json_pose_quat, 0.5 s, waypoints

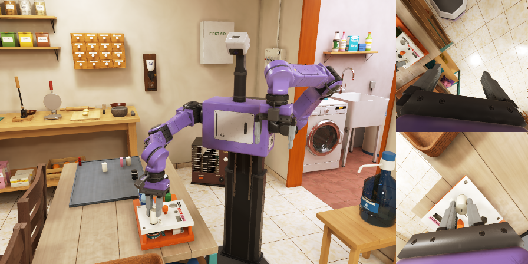R 670 -97 959, 11 1 -99, 18 -98 2, 26. L 520 274 1231, 0 0 -100, 0 100 0, 94. Base. Camera 1445 456 1534, -86 -42 -29, -44 90 0
{"right": {"position": [0.670, -0.097, 0.959], "rotation": [0.002, 0.994, 0.090, 0.057], "gripper": 0.026}, "left": {"position": [0.520, 0.274, 1.231], "rotation": [0.001, 0.000, -1.000, 0.000], "gripper": 0.094}, "base": [0.000, 0.000, 0.000]}

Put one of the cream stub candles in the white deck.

{"right": {"position": [0.673, -0.097, 0.954], "rotation": [0.002, 0.996, 0.091, 0.002], "gripper": 0.018}}
